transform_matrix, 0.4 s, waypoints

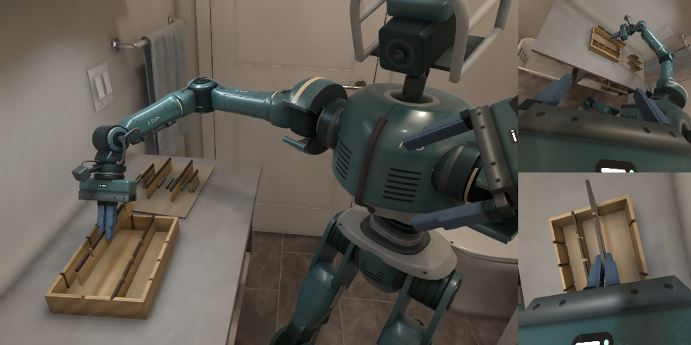R 521 -390 968, 36 33 -87, 67 -74 -1, 4. L 315 156 1276, 27 -76 -59, -72 -57 41, 110. Base. Camera 725 300 1502, -60 -62 -50, -73 68 3
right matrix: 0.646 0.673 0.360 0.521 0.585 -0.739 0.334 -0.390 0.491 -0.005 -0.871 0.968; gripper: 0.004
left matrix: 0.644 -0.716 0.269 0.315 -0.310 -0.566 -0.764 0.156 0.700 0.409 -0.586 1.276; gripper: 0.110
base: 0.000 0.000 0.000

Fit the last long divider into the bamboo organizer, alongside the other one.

right matrix: 0.631 0.689 0.356 0.524 0.601 -0.724 0.338 -0.389 0.491 0.000 -0.871 0.955; gripper: 0.000
left matrix: 0.644 -0.717 0.269 0.314 -0.310 -0.565 -0.765 0.156 0.700 0.409 -0.586 1.276
